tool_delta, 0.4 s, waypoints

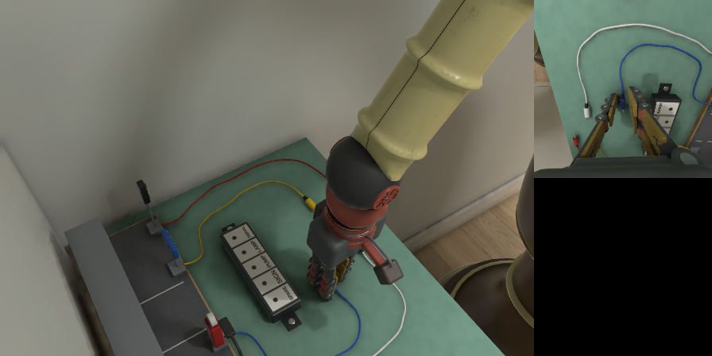R 77 711 398, -6 99 9, -81 0 -58, 24. Camera 734, -2 76 64, 100 3 0

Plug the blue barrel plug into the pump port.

R500499501500500500476
